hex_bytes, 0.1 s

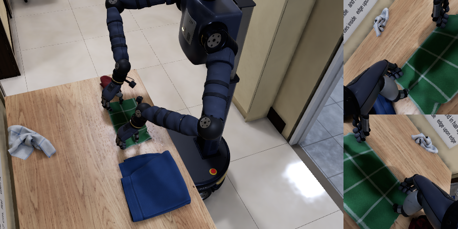R -203 1225 1153, 16 98 12, -77 20 -60, 42, tips 15 18 124, 21 76 125, 4 75 125, -12 76 122, -27 78 109. L -113 1225 933, 20 98 3, 97 -21 12, 40, tips 15 -19 124, 21 -75 126, 4 -75 125, -13 -75 121, -28 -77 109. Base. Camera 2046, 5 74 67, 100 -6 0

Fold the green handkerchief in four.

8008008008008008008808008008008008008008008008008008008008008008008008008008008008008F0800800800800800800800800800800800800800800800800800800
